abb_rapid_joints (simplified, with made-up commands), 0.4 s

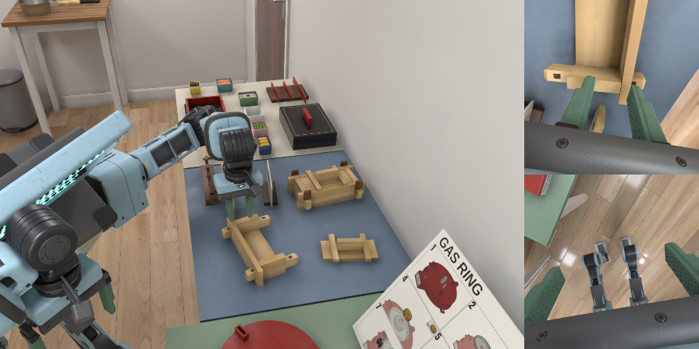R joints 160 23 -80 97 -56 106 -98, 427 -68 230, 0 0 -100, 0 -100 0, 110. L joints 41 92 22 125 107 -109 1, 365 429 89, 0 0 -100, -61 -80 0, 36. Torso joints 227. Base. Camera 930 -270 878, -46 65 -60, 82 58 0
T_ROB_R: MoveAbsJ [159.8,22.6,-80.2,97.3,-56.5,106.2,-97.7], v10, fine, tool0;
T_ROB_R: g_MoveTo 110.0;
T_ROB_L: MoveAbsJ [41.3,91.9,21.9,125.3,106.7,-109.5,1.1], v10, fine, tool0;
T_ROB_L: g_MoveTo 36.3;
Set_torso [226.7];
Set_base [0.0,0.0,0.0];

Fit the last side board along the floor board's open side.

T_ROB_R: MoveAbsJ [159.7,22.6,-80.2,97.4,-56.5,106.2,-97.7], v10, fine, tool0;
T_ROB_L: MoveAbsJ [34.0,88.0,31.7,126.0,105.3,-113.7,0.7], v100, fine, tool0;
Set_base [-0.1,0.1,0.0];
